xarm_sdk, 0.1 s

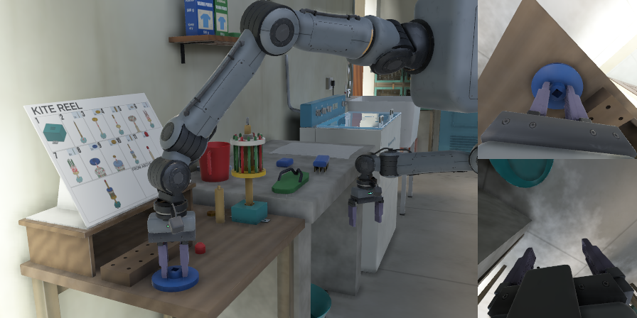R 389 51 598, 0 0 -100, 0 -100 0, 94. L -17 794 726, 0 0 -100, 24 97 0, 31. Base. Camera -897 925 1147, 93 -30 -21, -31 -95 -3
right.set_servo_cartesian([388.5, 51.4, 598.2, 180.0, 0.0, 0.0])
right.set_gripper_position(850)
left.set_servo_cartesian([-17.2, 793.8, 725.7, 179.9, 0.1, 166.3])
left.set_gripper_position(284)
base.move(0.0, 0.0, 0.0)

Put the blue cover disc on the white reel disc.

right.set_servo_cartesian([388.6, 51.5, 598.5, 180.0, 0.0, 0.0])
left.set_servo_cartesian([-17.3, 793.8, 725.9, 179.9, 0.1, 166.2])
left.set_gripper_position(3)
base.move(-0.2, 0.0, 0.0)
